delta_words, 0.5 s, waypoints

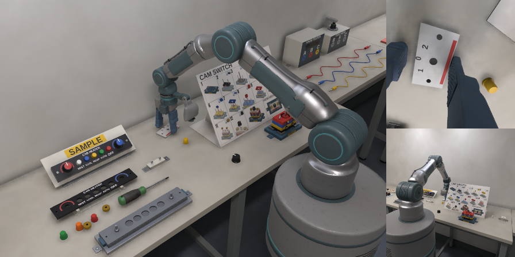R -85 938 1271, 8 100 -6, 81 -10 -58, 62. Base. Camera 956, 0 59 81, 100 0 0

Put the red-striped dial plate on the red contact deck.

R down 6 tipaway 0 close 20 B500500500
